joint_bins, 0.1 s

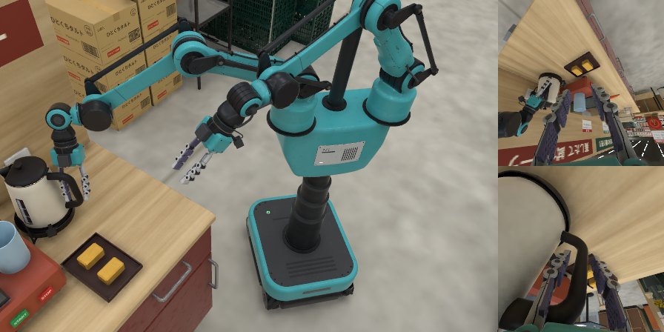R joints 88 70 120 22 88 -81, 159 -902 964, 38 -2 -93, 12 99 3, 43. L joints -67 41 113 10 51 -6, 305 -573 1182, 11 -63 -77, 94 31 -11, 41. Torso joints 298. Camera 1025 -594 1987, -65 18 -74, 20 98 6

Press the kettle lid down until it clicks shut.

130 120 125 126 127 130 110 128 128 128 128 128 128 91 128
